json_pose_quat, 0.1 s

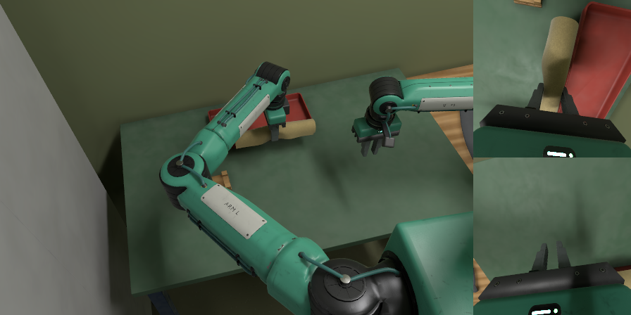R 552 -4 104, -1 1 -100, -5 100 1, 19. L 680 242 93, 0 -1 -100, 100 5 0, 34. Base. Camera -129 402 1050, 61 -3 -79, -14 -99 -7
{"right": {"position": [0.552, -0.004, 0.104], "rotation": [0.003, 0.025, -1.000, -0.003], "gripper": 0.019}, "left": {"position": [0.680, 0.242, 0.093], "rotation": [0.002, 0.688, 0.726, -0.004], "gripper": 0.034}, "base": [0.000, 0.000, 0.000]}

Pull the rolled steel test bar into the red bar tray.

{"right": {"position": [0.553, -0.004, 0.102], "rotation": [0.003, 0.025, -1.000, -0.004]}, "left": {"position": [0.729, 0.250, 0.096], "rotation": [0.002, 0.688, 0.726, -0.002], "gripper": 0.024}, "base": [0.000, 0.000, 0.001]}
